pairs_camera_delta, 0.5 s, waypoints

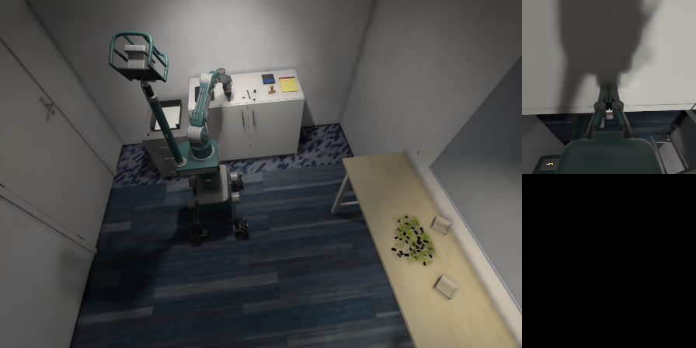R -274 -633 2226, 2 59 80, 99 -11 5, 0. Base. Camera 2236, -2 -59 -81

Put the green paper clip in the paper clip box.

position x=-1 y=+8 z=-2 rotation rx=+0.0 ry=+0.0 rz=+0.0 grip=+1
